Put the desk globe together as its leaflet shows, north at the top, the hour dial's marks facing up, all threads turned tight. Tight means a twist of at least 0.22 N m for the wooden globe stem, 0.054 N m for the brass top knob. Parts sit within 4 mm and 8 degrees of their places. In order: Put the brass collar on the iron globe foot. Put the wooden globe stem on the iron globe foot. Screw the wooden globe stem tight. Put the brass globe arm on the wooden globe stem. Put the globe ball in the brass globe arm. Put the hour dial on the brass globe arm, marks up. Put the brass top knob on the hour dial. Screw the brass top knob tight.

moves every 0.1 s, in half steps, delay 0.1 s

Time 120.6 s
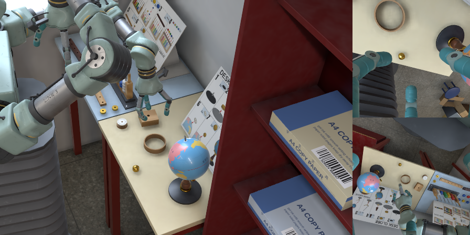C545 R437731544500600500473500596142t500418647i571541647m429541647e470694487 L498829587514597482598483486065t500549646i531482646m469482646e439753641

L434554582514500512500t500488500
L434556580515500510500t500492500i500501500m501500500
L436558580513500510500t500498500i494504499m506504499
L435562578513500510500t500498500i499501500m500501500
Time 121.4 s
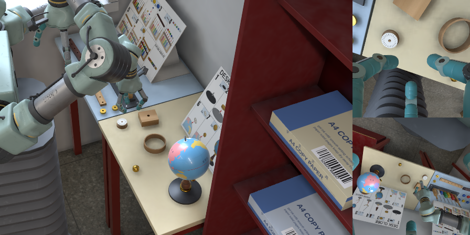C545 R437731544500600500473500596142t500418647i571541647m429541647e470694487 L477850614503600496599497485039t500531645i523487645m478487645e425759653

L461582545507500505500
L476572525m496498501
L489552509
hold
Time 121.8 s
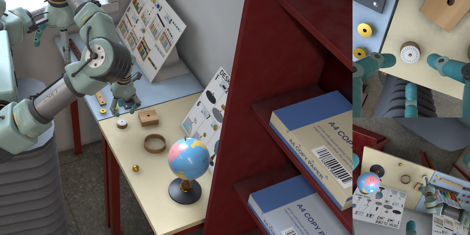C545 R437731544500600500473500596142t500418647i571541647m429541647e470694487 L471863621500600499599500485049t500533646i528484646m472484646e422765655

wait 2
L498496498
hold
L498500498
L499510496
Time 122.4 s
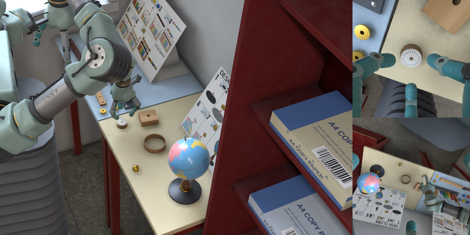C545 R437731544500600500473500596142t500418647i571541647m429541647e470694487 L471866622500600500599500484049t500533646i528484646m472484646e422768654

L497524494
L497536494
L497544494
L499544496
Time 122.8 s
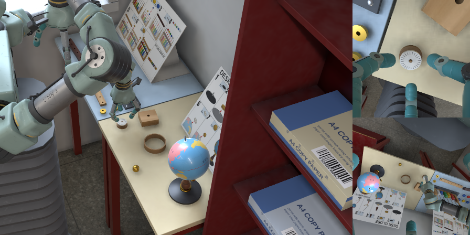C545 R437731544500600500473500596142t500418647i571541647m429541647e470694487 L471869621500600499599500484049t500533646i528484646m472484646e423770653

L499540496
L498526498
hold
hold
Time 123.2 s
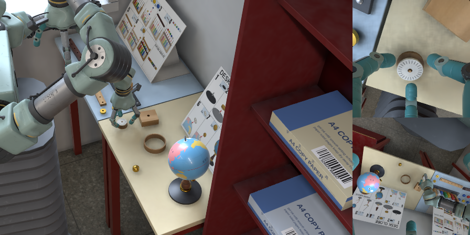C545 R437731544500600500473500596142t500418647i571541647m429541647e470694487 L471877621500600499599500485049t500533646i528484646m472484646e424775651

Lt500496500i497501500m503502500
Li496502500m504502500
Lt500496500m504502500
Lt500496500i496502500m504502500
